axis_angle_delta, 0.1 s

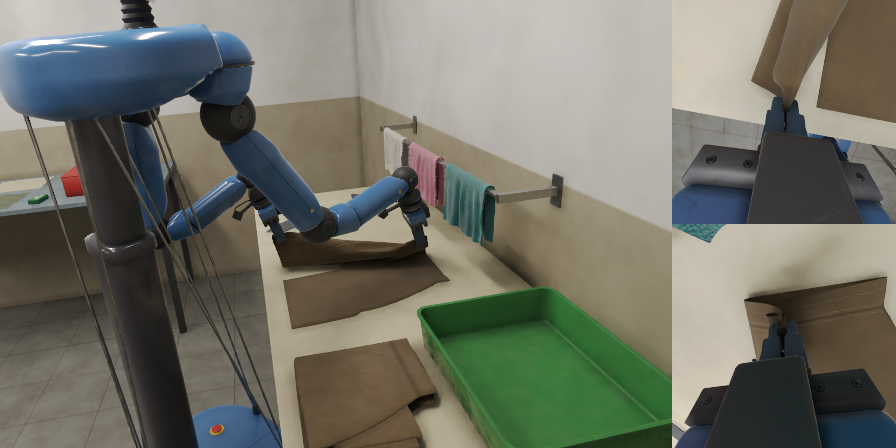R 660 -278 87, 30 0 -95, -55 -82 -17, 8. L 371 44 120, 30 -10 -95, -56 -82 -9, 7. Base. Camera -494 -1110 702, 65 67 -36, 70 -71 -7

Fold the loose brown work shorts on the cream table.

right position: 0.6 0.9 -0.1; gripper: 0.5
left position: 0.0 0.0 0.0; gripper: 0.8
base: -0.6 -0.8 0.0
